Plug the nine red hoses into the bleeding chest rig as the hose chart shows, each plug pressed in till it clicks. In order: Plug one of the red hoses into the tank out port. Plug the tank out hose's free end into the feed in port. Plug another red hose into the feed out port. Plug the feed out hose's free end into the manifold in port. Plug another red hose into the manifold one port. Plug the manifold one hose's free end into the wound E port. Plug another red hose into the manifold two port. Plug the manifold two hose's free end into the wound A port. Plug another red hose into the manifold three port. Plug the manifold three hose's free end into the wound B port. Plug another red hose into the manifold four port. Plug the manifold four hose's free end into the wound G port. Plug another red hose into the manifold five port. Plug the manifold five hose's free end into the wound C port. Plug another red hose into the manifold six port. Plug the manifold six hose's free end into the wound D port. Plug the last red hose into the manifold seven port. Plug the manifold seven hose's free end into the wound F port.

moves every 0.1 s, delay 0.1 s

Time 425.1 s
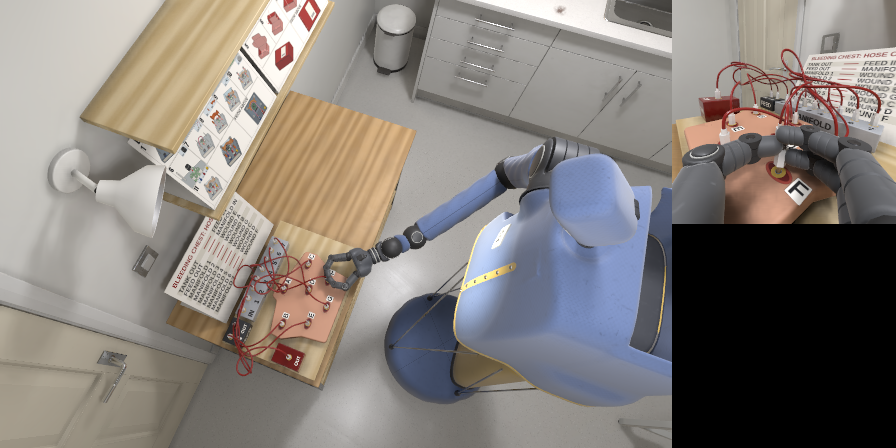C568 R486886354409509460459499591000t500487660i515500657m485512662e656853443

R504508497497500507500t500513491
R503508497497500506500m500484492
R503508498498500504500
R503509498498500503500
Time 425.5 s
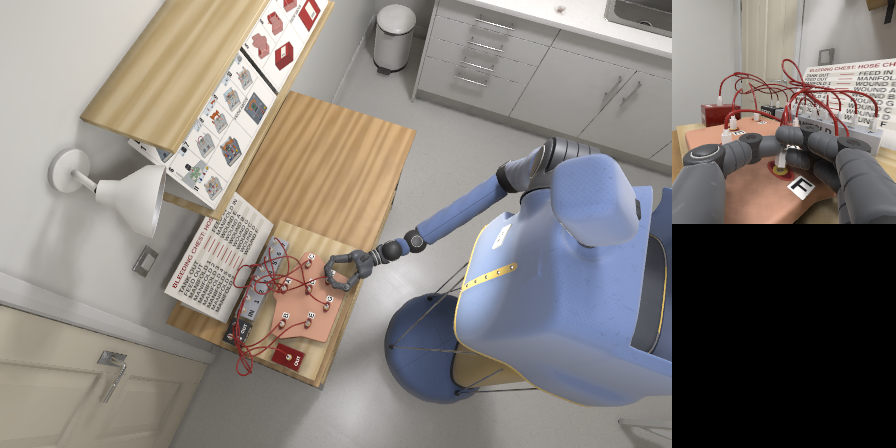C568 R487887354409497459459499591000t500488660i515500657m485512662e657855440

R502509498498500503500
R502509498499500503500
R502509498499500502500
R502509498499500502500
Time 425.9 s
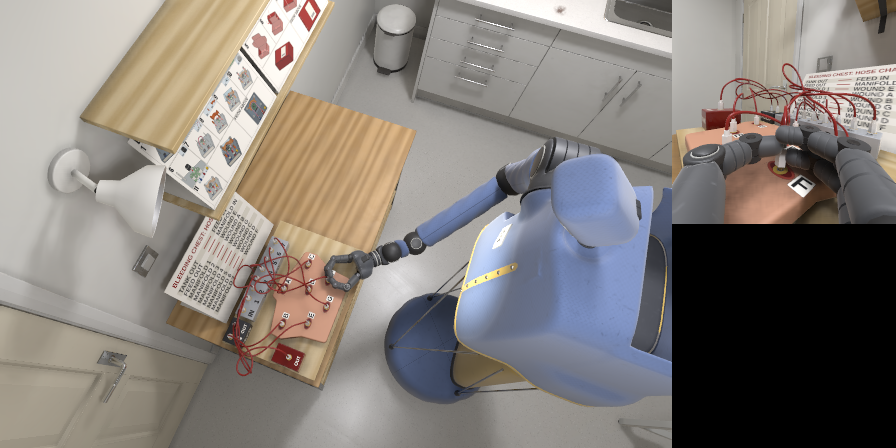C568 R488887354409492459459499591000t500488660i515500657m485512662e657855438

R502509498
R501509498499500500500
R501508498
hold
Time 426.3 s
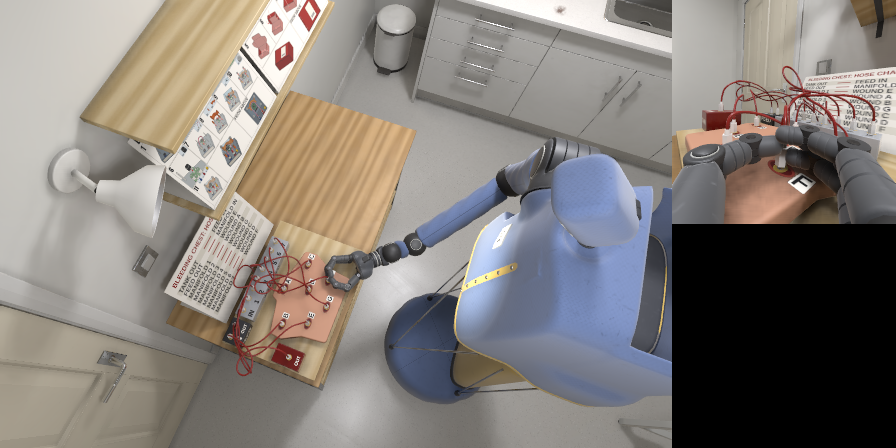C568 R488887354409489460459499591000t500488660i515500657m485512662e657856437

R501508497500500500500
hold
hold
R501508498500500498500
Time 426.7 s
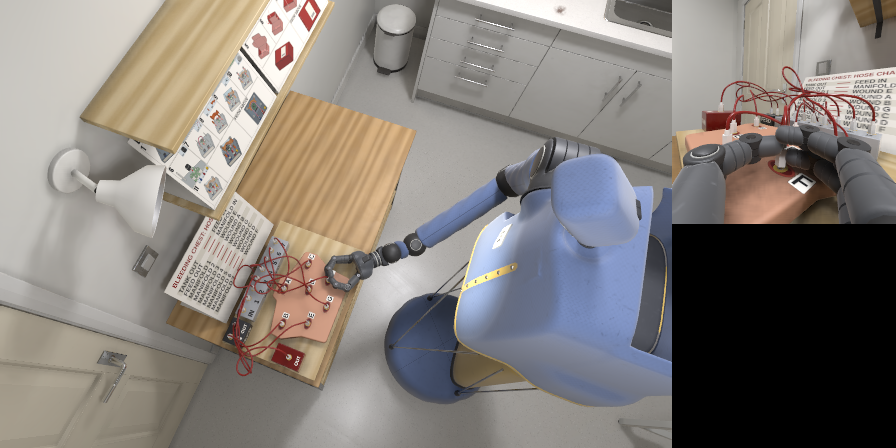C568 R488887354409488460460499591000t500488660i515500657m485512662e657856437

R500509497502500495500
R499510496503500492500
R499509496503500491500
R498509496504500491500
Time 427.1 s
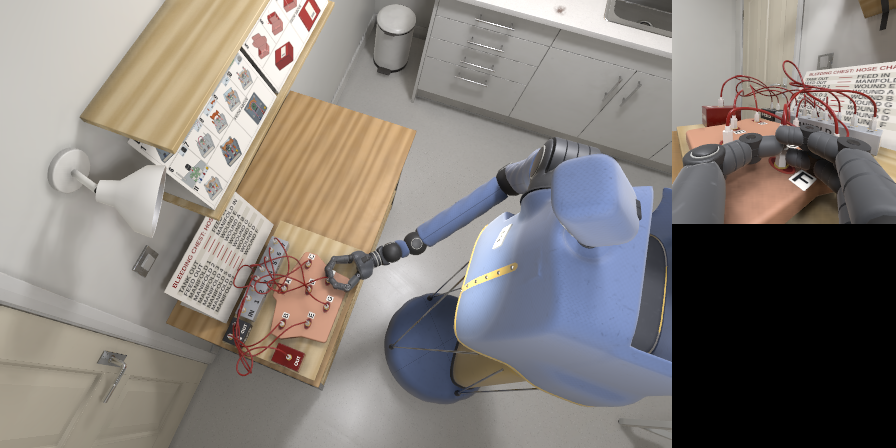C568 R488888354409495460460499591000t500488659i515500657m485512662e657855438

R498511496503500493500
R498513497502500495500
R498514497501500496500
R498515497501500496500
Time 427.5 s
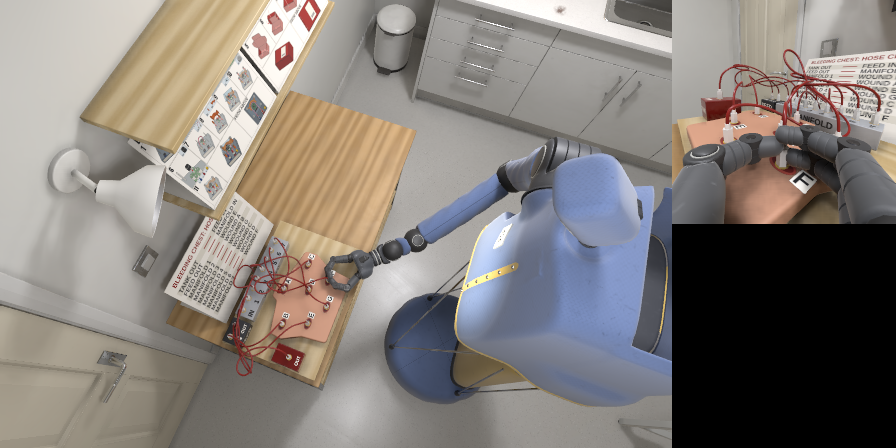C568 R487888353409505460460499591000t500488659i515500657m485513662e657854441

R498514497502500495500
R498514497502500495500
hold
R498515498501500497500
